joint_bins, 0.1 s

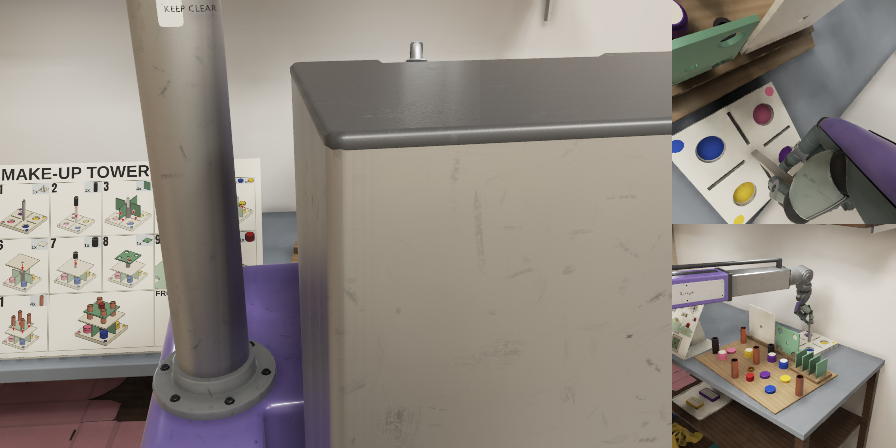R joints 16 86 239 9 -70 -113, 799 -210 124, 30 -55 -78, 9 83 -55, 0, tips 19 42 119, 15 68 123, 7 33 70, -8 29 64, -17 31 56. Torso joints 695. Base. Camera -404 132 538, 91 -13 -39, -14 -99 -1

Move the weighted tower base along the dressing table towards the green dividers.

131 128 129 129 128 125 0 128 128 128 128 128 128 128 128 128 128 128 128 128 128 128 128 128 128 128
